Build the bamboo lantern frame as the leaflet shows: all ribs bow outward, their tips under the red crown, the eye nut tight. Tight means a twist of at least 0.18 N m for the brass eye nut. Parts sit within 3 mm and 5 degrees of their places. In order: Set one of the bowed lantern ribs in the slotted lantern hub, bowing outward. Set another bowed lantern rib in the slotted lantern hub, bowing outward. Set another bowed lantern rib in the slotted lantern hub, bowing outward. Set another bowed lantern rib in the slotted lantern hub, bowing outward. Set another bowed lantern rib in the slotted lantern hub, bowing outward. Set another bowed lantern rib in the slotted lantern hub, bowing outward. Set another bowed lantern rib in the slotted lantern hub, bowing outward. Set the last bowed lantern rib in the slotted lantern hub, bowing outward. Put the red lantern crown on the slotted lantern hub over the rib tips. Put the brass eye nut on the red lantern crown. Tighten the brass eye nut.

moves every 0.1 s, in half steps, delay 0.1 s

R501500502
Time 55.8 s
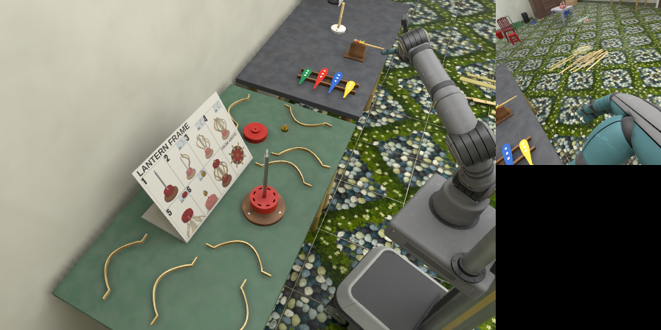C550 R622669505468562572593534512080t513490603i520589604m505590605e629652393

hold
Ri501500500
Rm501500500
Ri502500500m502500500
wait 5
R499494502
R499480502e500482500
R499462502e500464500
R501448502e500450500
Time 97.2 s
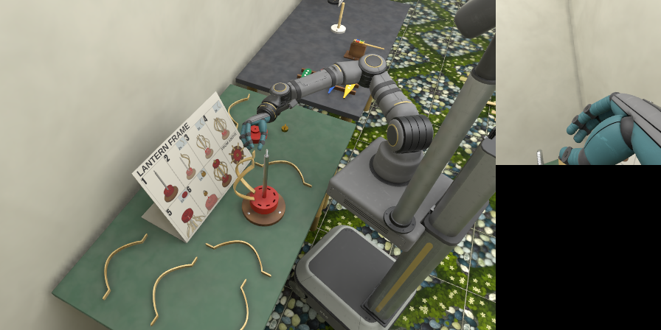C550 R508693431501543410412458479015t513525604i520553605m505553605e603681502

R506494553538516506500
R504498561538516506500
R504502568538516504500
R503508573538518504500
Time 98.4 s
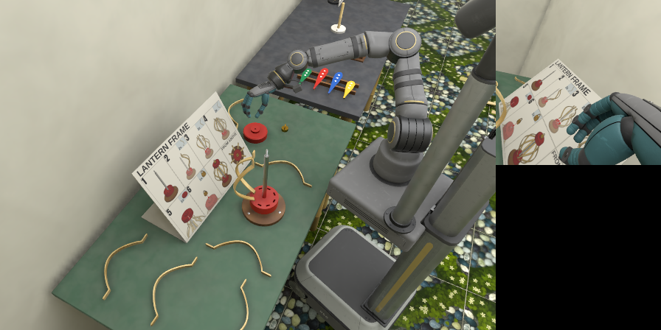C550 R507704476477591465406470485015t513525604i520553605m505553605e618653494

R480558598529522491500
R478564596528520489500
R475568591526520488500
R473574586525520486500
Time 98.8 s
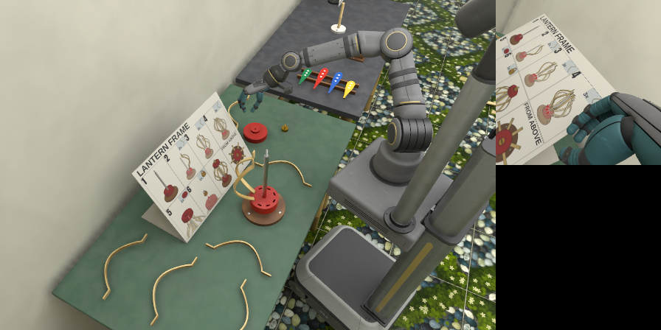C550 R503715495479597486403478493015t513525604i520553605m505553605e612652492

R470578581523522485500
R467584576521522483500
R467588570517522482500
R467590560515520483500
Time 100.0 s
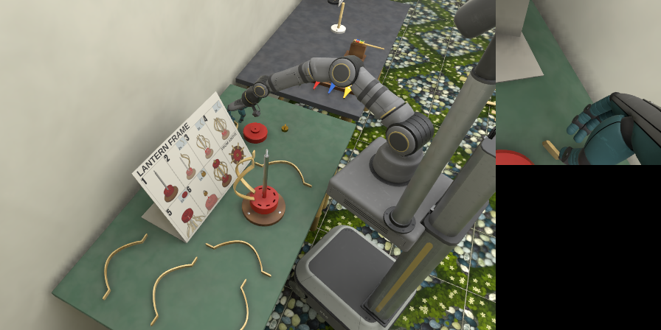C550 R492755523502600509403500524015t513525604i520553605m505553605e578669485

hold
R502514499
R504528499
R504538499
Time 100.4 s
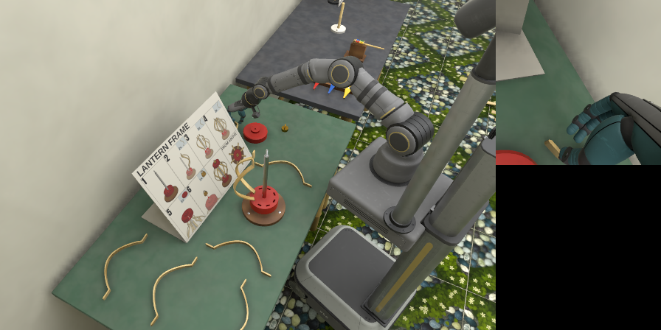C550 R492757522502600509403500524015t513525604i520553605m505553605e578670485

R502534501499500502500
R502530501
R502522501
R502512501
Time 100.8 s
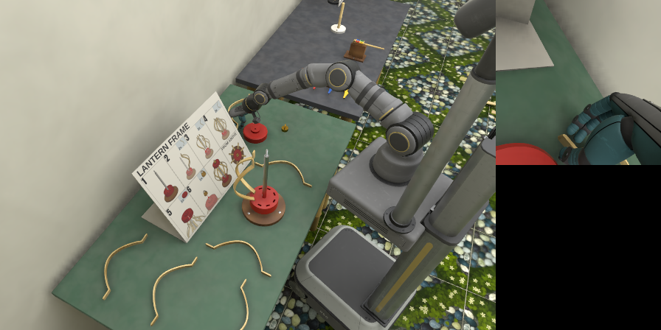C550 R492763522502600508403500524015t513525604i520553605m505553605e577674486

hold
hold
Rt500504500i500496500m500495500
hold
Rm500495499
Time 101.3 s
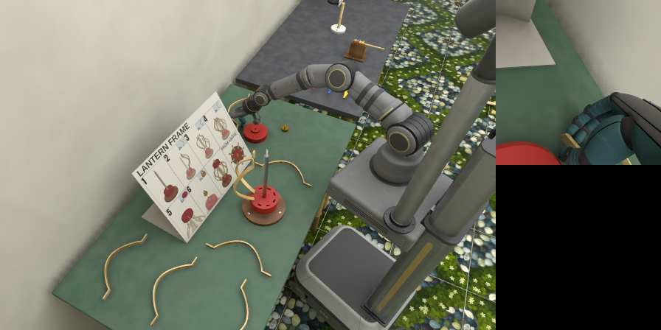C550 R492764522501600509403499524012t513527604i520552605m505551606e577675486

Rt500503501i500495500m500494500
Rt500503500i500495500m500495500
Rt500504500i500495500m500495500
Rt500505500i500494500m500496500
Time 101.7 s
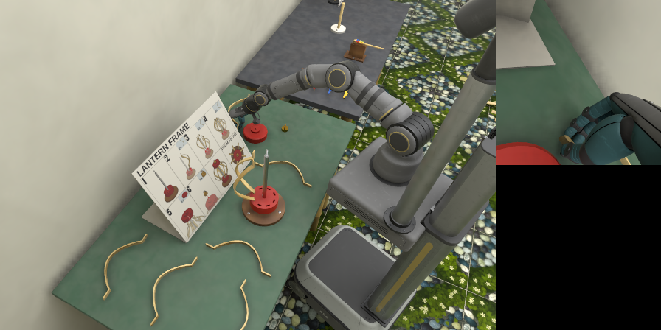C550 R492763522501600509403499524004t513530605i520548606m505545606e577675486

Rt500506498i500497499m500497498
Rt501517493i498492496m499492495
Rt503527485i497487493m498487491
Rt504529484i496486493m498485491
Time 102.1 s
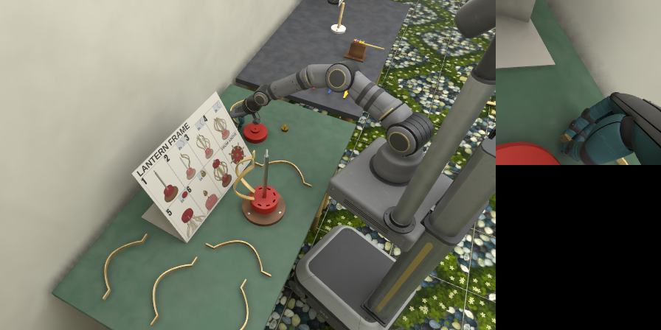C550 R492764522501600509403499524000t513533604i520545605m506544605e577675486

Ri496486493m498485491
hold
Rt502528485i501485493
Rm499487492
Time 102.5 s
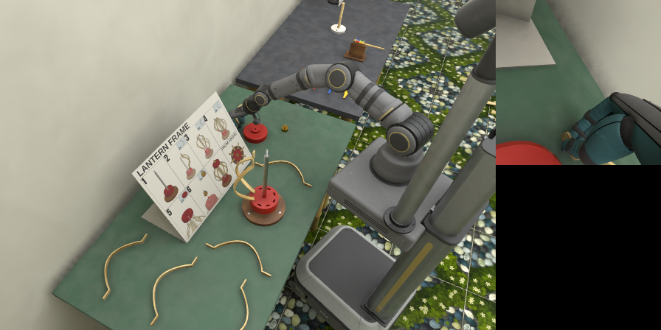C550 R492764522501600509403499524000t515534604i517545605m505542604e577675486

hold
Rt502527485
hold
Rt501528485
Rt500528485m500488493
hold
Rt499528484i499484492
hold
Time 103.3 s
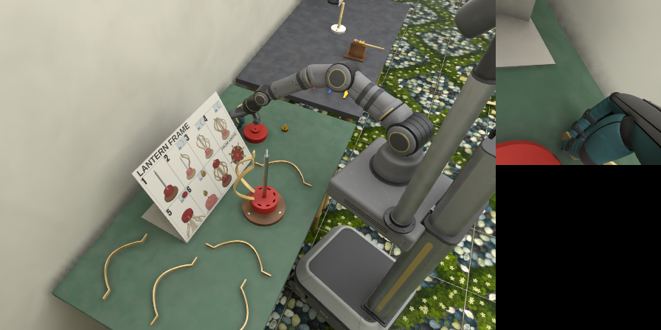C550 R492764522501600509403499524000t515534604i518545605m504542604e577675486

hold
hold
hold
R501494502
R501486502
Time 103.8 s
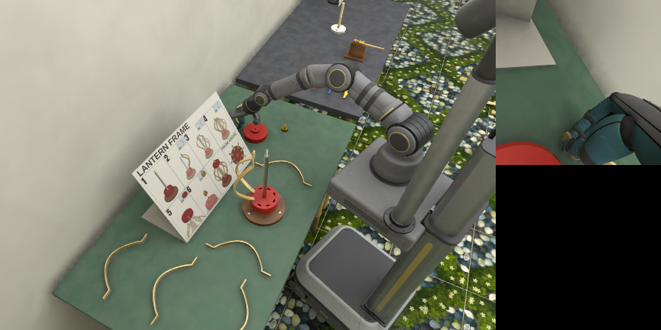C550 R492764522501600509403499524000t514534604i516545605m504542604e577675486

R502472501
R500462500
R500454500
R500454500
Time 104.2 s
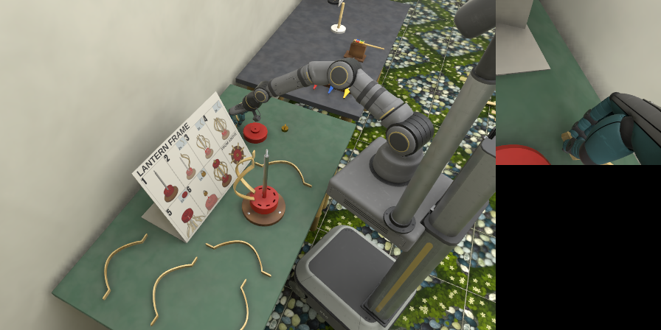C550 R492759522502600508403499524000t514534603i516546605m504542605e577672485

R502468501
hold
hold
hold
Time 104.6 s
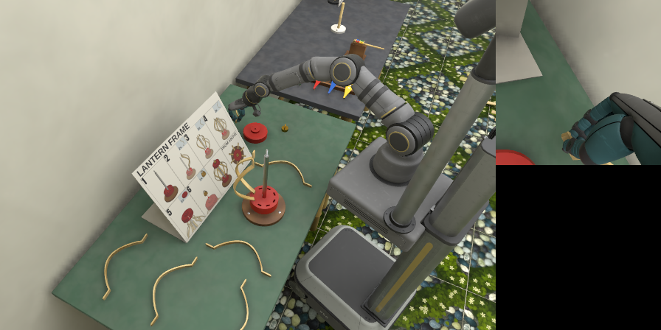C550 R492754522502600508403500524000t514534603i516546605m504542605e579668485

hold
R504478495499510504500
R508456488499520510500
R513436475499528518500
R520432464500532525500
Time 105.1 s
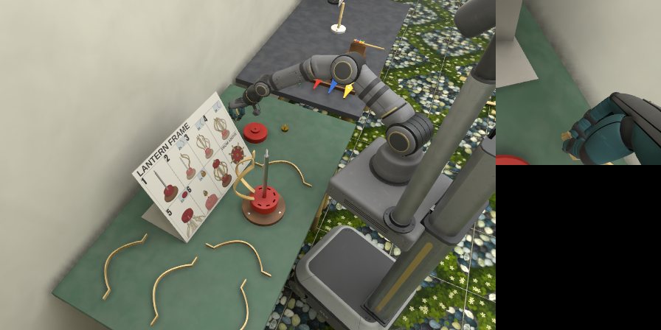C550 R492750521500600508404497529000t514534603i516546605m504542605e579664483

R525430453498532529500
R529430448498532531500
R532434444496530530500
R533436440495528532500
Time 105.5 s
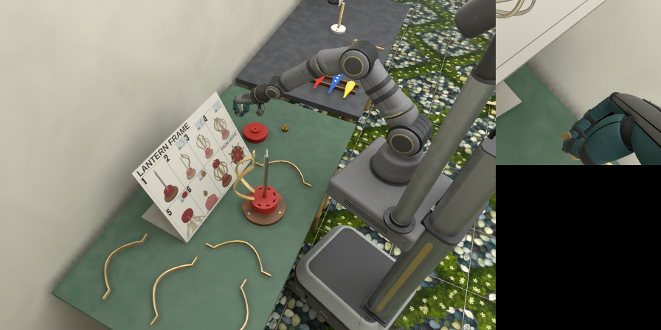C550 R496738513484598509414481548000t514534603i516546605m504542605e580647469

R531440438497526534500
R531442438497526534500
R531446438497524534500
R532450436495524534500
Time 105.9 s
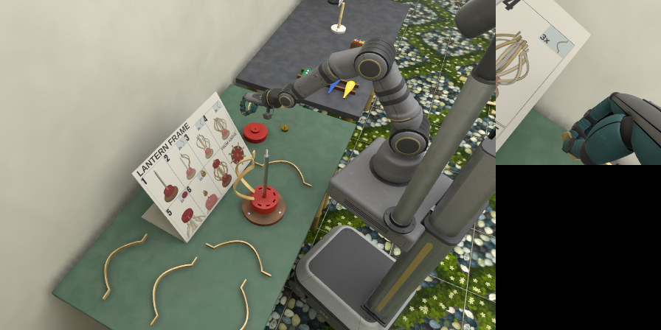C550 R501726502464593511430465562000t514534603i516546605m504542605e585637453

R530454436495524534500
R528454435494524536500
R528456435494522536500
R528458433494522536500
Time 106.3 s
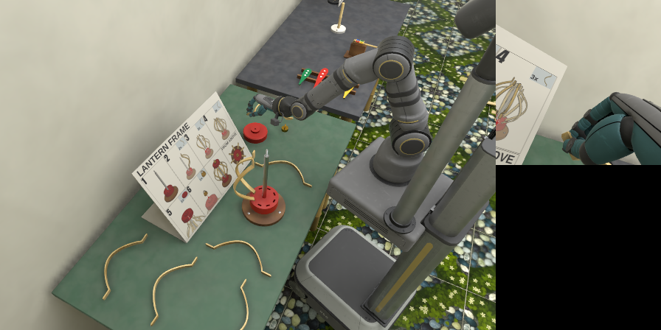C550 R506716490446583515450454573000t514534603i516546605m504542605e593631445

R527460433494522536500
R525460432494522536500
R523462430494520538500
R522464427494520538500
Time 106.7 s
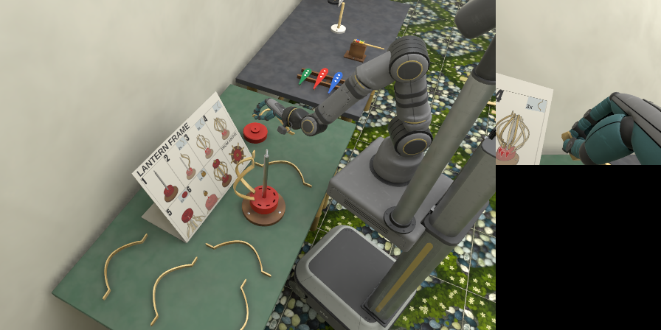C550 R511708477431569522473447581000t514535603i516546605m504542605e599629440

R522464427494520538500
R520466425494520538500
R519468422494520538500
R518470420492520537500
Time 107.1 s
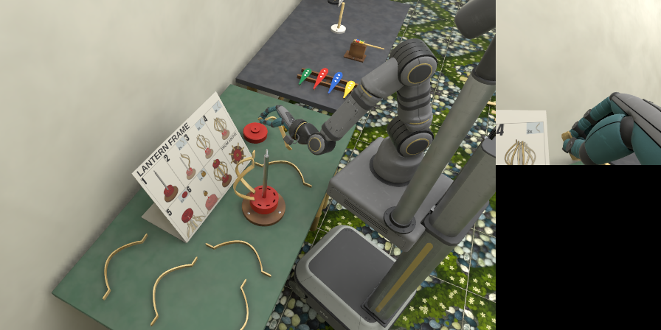C550 R515700464419551529497447585000t514535603i516546605m504542605e600628436

R518472418492522537500
R518472418492522537500
R516476417492522537500e466520456
R513480421493520535500
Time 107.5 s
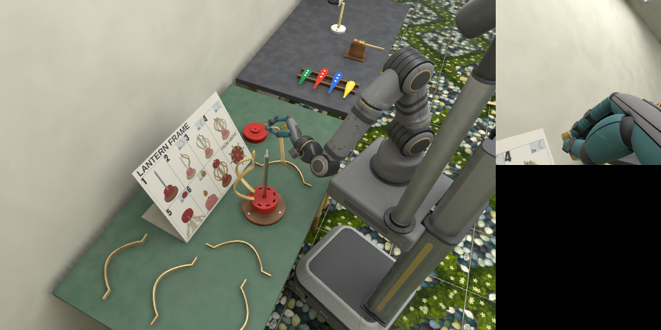C550 R519694449414533539521453586000t514535603i516546605m504542605e596630431

R511486428493520533500
R510492441494518529500
R507498460497516526500
R504502476499514520500
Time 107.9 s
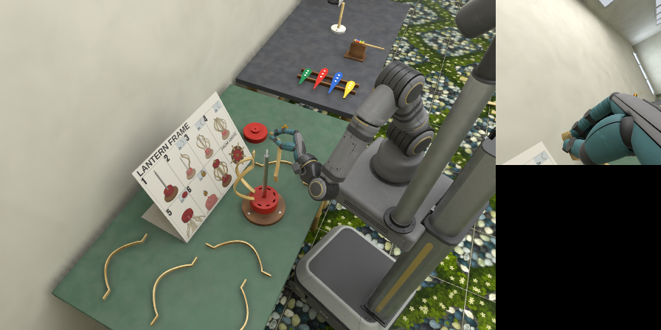C550 R521691436414516549541464584000t514535603i516546605m504542605e590635423

R501502490499510512500
R501500498498504506500
hold
R501500502
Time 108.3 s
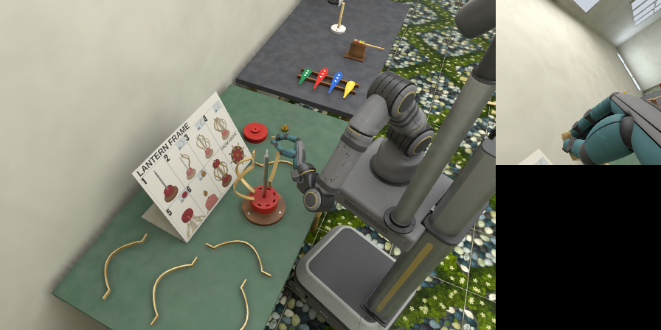C550 R522691433417508555550469581000t514535603i516546605m504542605e586638420

R499500502
R499502504
R499508512
R499518520
R497522518
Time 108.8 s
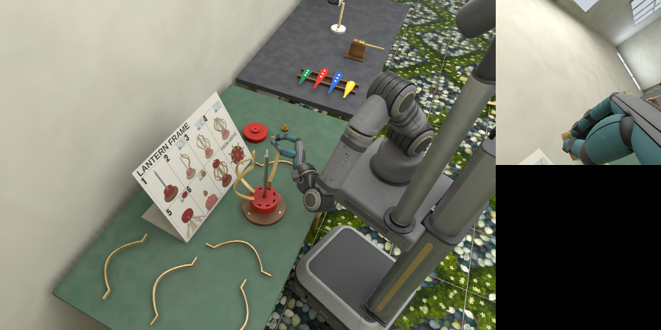C550 R522691433417508554550469581000t514535603i516546605m504542605e586638420

R499524510
R499522502
R500520500502502501500e491514481
R500520494504506499500e490520475
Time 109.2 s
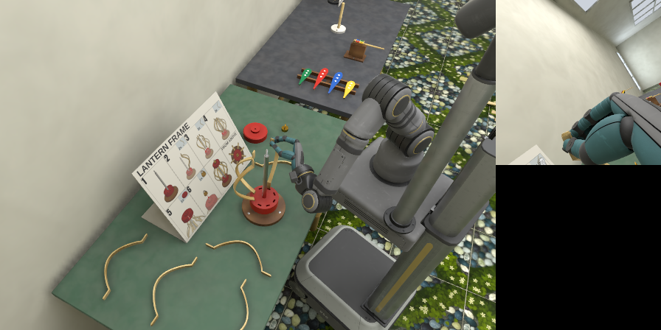C550 R522696435417508554550469581000t514535603i516546605m504542605e583640419

R499522489504508499500e488526470
R499524489504506499500e485526473
R499524496504504499500e488522474
R500520500e493518479
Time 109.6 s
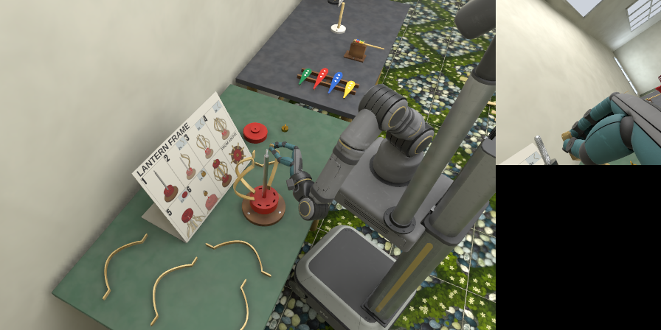C550 R521700433419507558553466578000t514535603i516546605m504542605e581644414

R501514502e498512485
Re500504492
R501502502
hold
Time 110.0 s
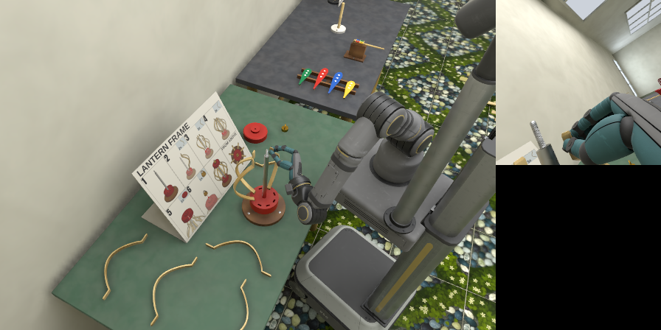C550 R521703433419506559553465577000t514535603i516546605m504542605e580646411

hold
Rt502520490i500487495m500490495
Rt500507497i500495498m500497498
Rt500499500i500501500m500501500e506502493
Rt499498500
Rt499498500i500502500m500502500
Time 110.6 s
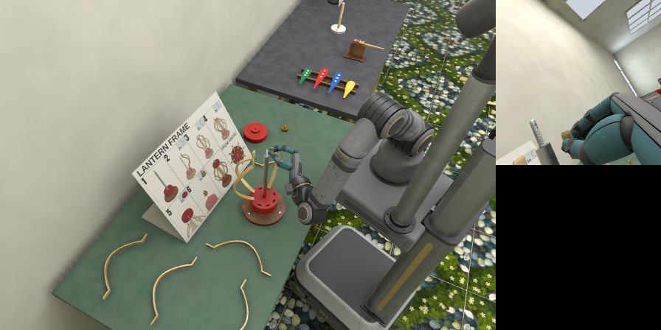C550 R521703433419506559553465577000t515534603i516547605m504544605e581647411

Rt499498500i500502500m500502500
Rt499495500i500505500m500507500
R499498502t498494501i502505500m501507500
Ri502503500m501506500
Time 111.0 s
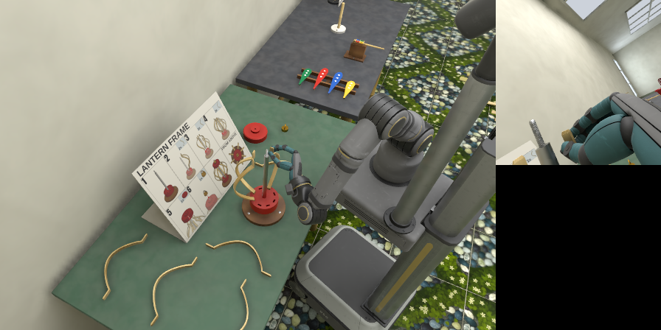C550 R521703433419506559553465577007t515530603i516551606m504548605e581647410

Ri503501500
hold
Ri502500500
R501498504e506500491
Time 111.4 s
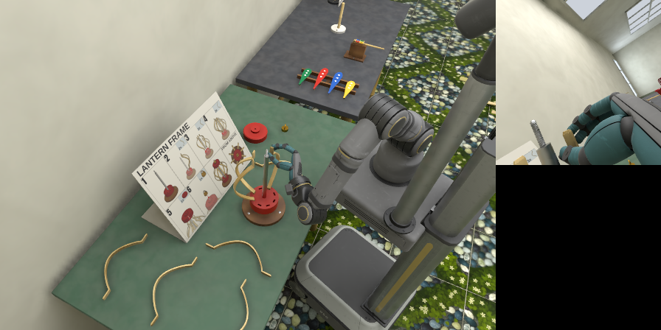C550 R521703433419506559553465577014t513526604i519553606m505553605e581647410

R501496504
R501494502
R501488502
R499482502
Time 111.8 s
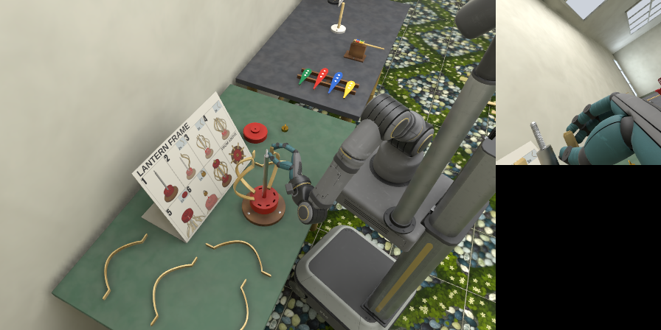C550 R521702433419506559553465577014t513526604i520553606m505553605e582646409

R499474502
R499468504498500499500
R500466508492498490500
R498468514485494479500
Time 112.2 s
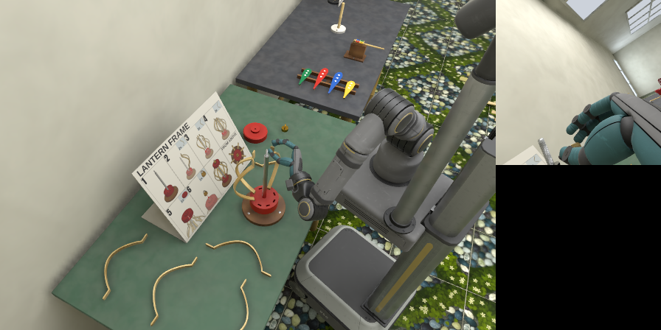C550 R521697433419507559553465577014t513526604i520553606m505553605e584644411

R498470524478492473500
R493472533477492471500
R490472545477494471500
R485474554477494469500
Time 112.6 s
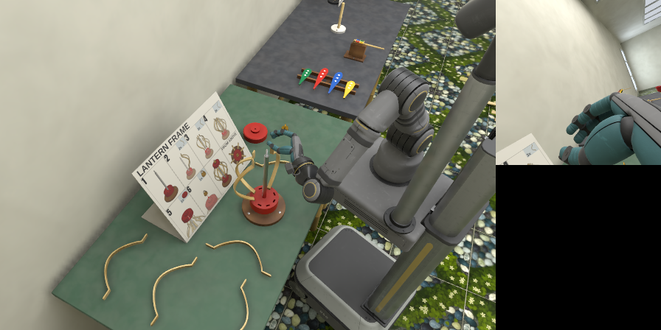C550 R520693437420528552543468584014t513526604i520553606m505553605e592635419

R482478566477496469500
R478482573477496471500
R475488576477498471500
R475494576478500473500
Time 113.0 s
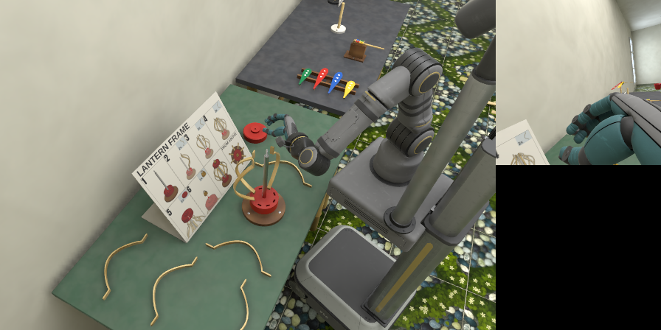C550 R517690449426550545535473589014t513526604i520553606m505553605e600629429

R475500570482500476500
R477504560484500481500
R481508547486502484500
R486508536489502489500
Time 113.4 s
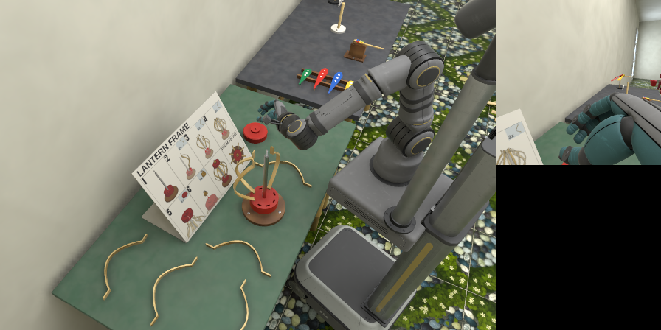C550 R512690460435566538532478592014t513526604i520553606m505553605e602628433

R492506523
hold
hold
hold
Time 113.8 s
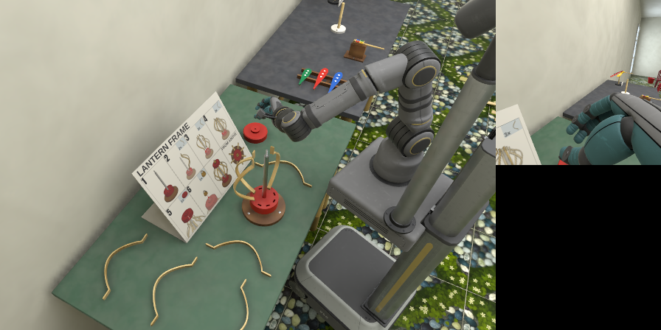C550 R511692464438570536532481593014t513526604i520553606m505553605e601628434

hold
B498504500
B493512500
B488521500
B483529500
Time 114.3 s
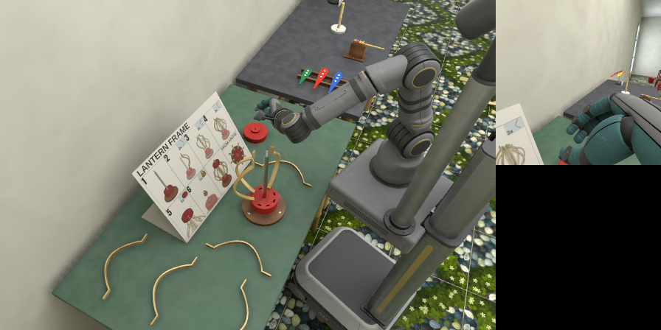C550 R510692461438570536532481593014t513526604i520553606m505553605e600628432

B479536500
B475543500
B471549500
B468553500
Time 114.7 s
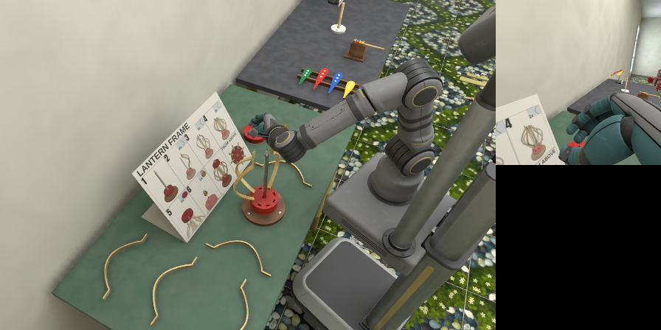C550 R505692443438570536532481593014t513526604i520553606m505553605e596628416

B466557500
B465560500
B464562500
B464561500
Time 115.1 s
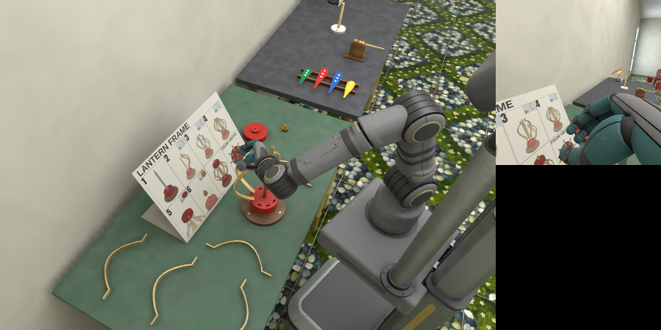C550 R497692415438569536532481593014t513526604i520553606m505553605e588628389

B465560500
B467557500
B469554500
B471549500
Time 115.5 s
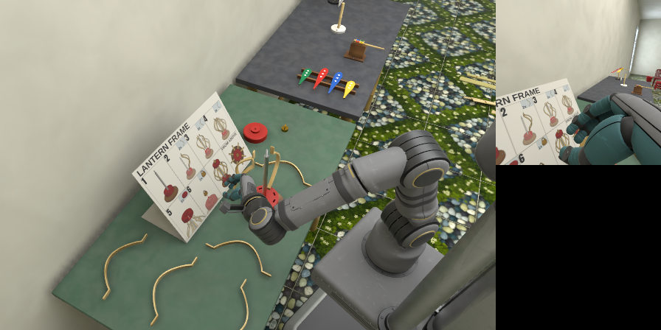C550 R489692387438569536532481593014t513526604i520553606m505553605e580628361

B474543500
B479536500
B483529500
B488520500
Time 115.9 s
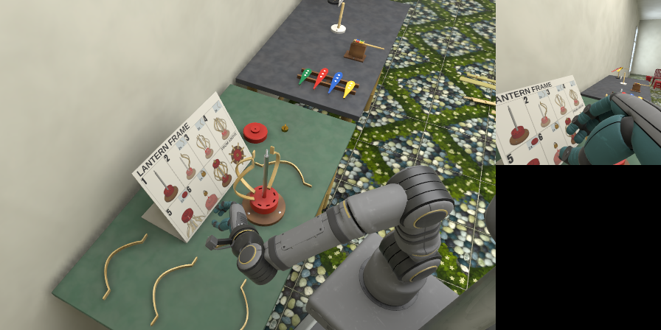C550 R483692368438569536532481593014t513526604i520553606m505553605e574628340

B493512500
hold
hold
hold
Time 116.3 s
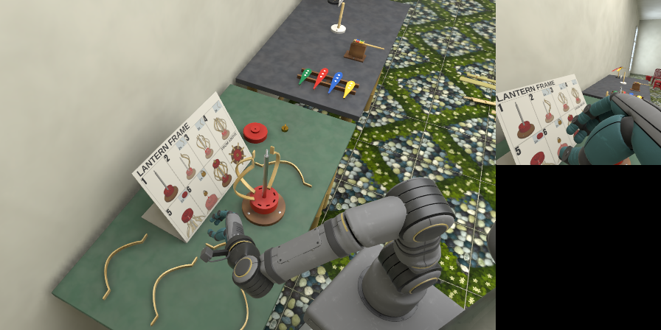C550 R482692363438569536532481593014t513526604i520553606m505553605e572628334

hold
hold
hold
hold
R493508519495502495500
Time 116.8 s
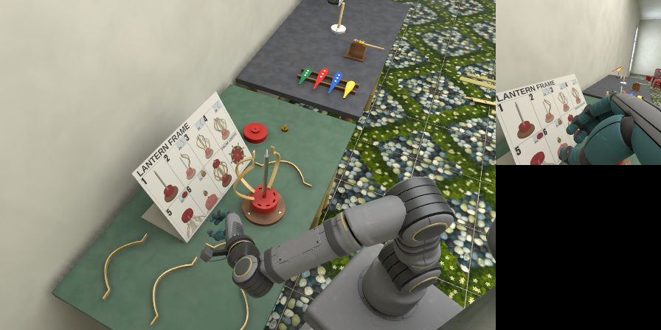C550 R482692363438569536532481593014t513526604i520553606m505553605e572628334

R483518533491502487500
R472534548484506481500
R469550552481508478500
R467568553478510475500
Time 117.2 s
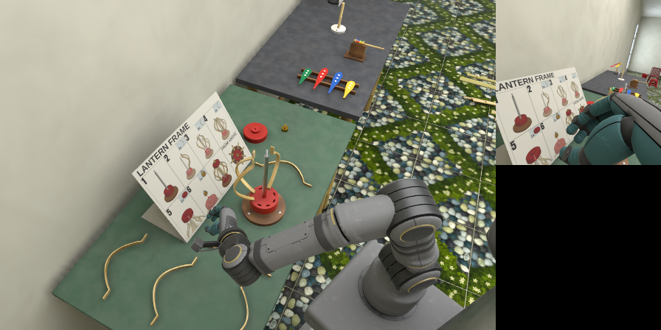C550 R479696369445577533533484593014t513526604i520553606m505553605e568629334

R466584549476510473500
R471594546474512472500
R477600539476512473500
R484604537476512473500
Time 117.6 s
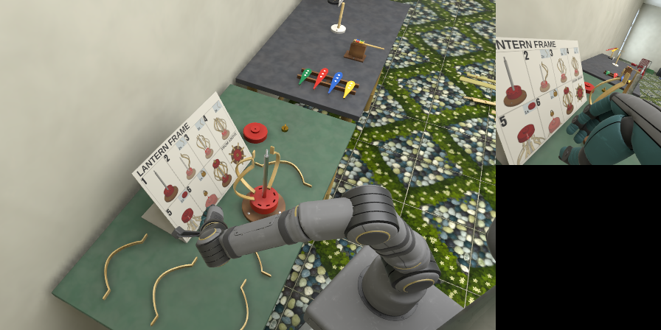C550 R473713377462589524538492592014t513526604i520553606m505553605e555636336

R488604536476510473500
R494604538477510471500
R496600536477508469500
R498594531479506470500e447582535
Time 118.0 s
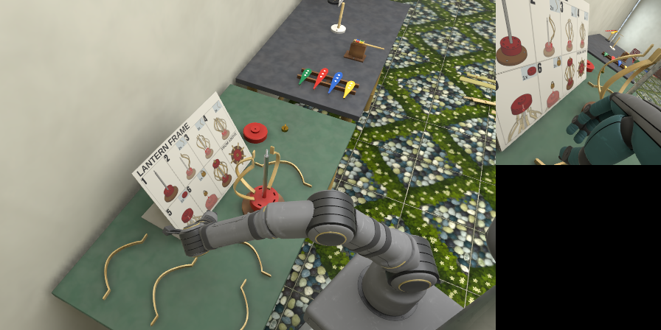C550 R471733384481597512544498590014t513526604i520553606m505553605e541648342

R499586527481504472500e454586533
R501574521484502475500e463582531
R500564515485502477500e472580534
R499552510488502482500
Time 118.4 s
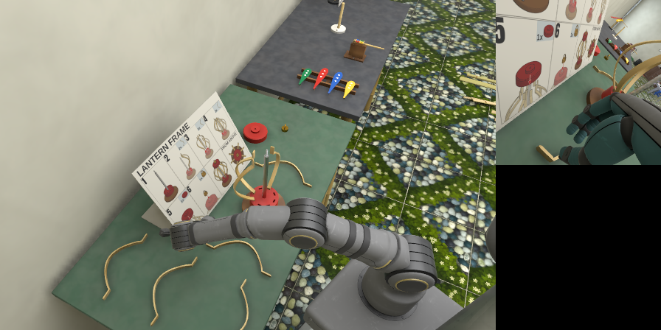C550 R472748388500600501546500589014t513526604i520553606m505553605e532664349

R500540506493502488500
R501522504496500493500
R501508502
hold
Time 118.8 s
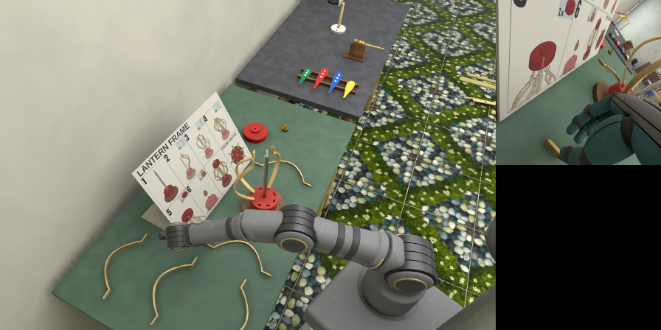C550 R472755388508600496547500588014t513526604i520553606m505553605e529676352

hold
R500512500
R500526500
R500536500
R502534501502500501500
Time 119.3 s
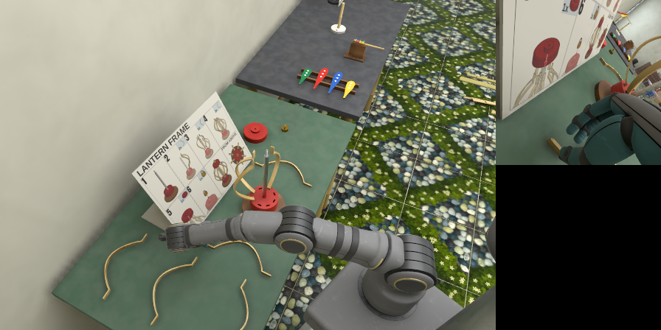C550 R472757388508600496547500589014t513526604i520553606m505553605e528678353

R502528501
R502520501
R499510502
hold
